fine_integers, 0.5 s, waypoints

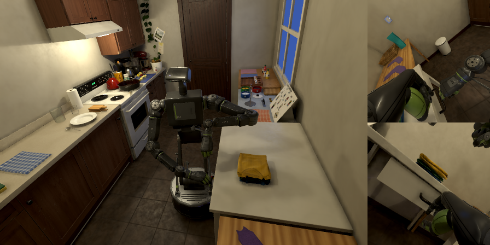R 436 143 723, 11 56 -82, 18 80 57, 5, tips 15 32 124, 15 61 126, 7 44 74, -9 41 66, -21 39 60. L 401 133 935, -1 0 -100, -98 21 1, 0, tips 21 -44 80, 18 -47 124, 6 -44 74, -10 -40 66, -23 -39 60. Base. Camera 1429 145 1795, -86 -11 -49, -6 99 -11
43613,14297,72292,3194,29340,9188,522,1522,3211,12417,1538,6112,12553,666,4352,7437,-948,4070,6595,-2083,3902,5968,40127,13287,93536,19715,-24376,-138,0,2118,-4394,8025,1768,-4748,12447,621,-4396,7410,-975,-4011,6589,-2252,-3906,5999,0,0,0

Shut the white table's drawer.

42884,11156,72674,3196,29383,9150,1206,1522,2812,12414,1461,6798,12570,663,4344,7437,-950,4067,6601,-2060,3905,5977,40089,13437,93538,19720,-24383,-134,0,2159,-4490,8086,1681,-4825,12505,622,-4396,7402,-988,-4038,6661,-2212,-3896,6024,6,12,5
